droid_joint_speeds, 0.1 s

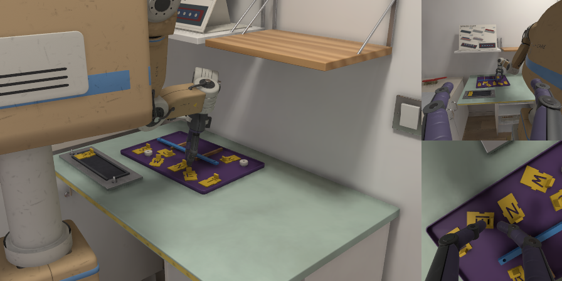R joints 22 -2 79 91 -48 -110 -6, 262 -481 51, 8 20 -98, 93 -37 0, 17, tips 0 -17 146, 0 16 147. L joints -13 52 39 131 -66 50 152, 249 232 445, 12 -99 -7, -99 -12 2, 126, tips 0 75 146, 0 -74 147. Torso joints 724. Base. Camera -865 125 614, 80 -48 -37, -52 -85 -1

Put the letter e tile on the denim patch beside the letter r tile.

[-0.13, 0.05, -0.13, -0.20, 0.01, 0.22, 0.12, 0.87, 0.000, 0.000, 0.000, 0.000, 0.000, 0.000, 0.00, 0.00, 0.00, 0.00, 0.00, 0.00, 0.00, 0.00, 0.000, 0.000, 0.000, 0.000, 0.000, 0.000, 0.000, 0.000, 0.000, 0.00]
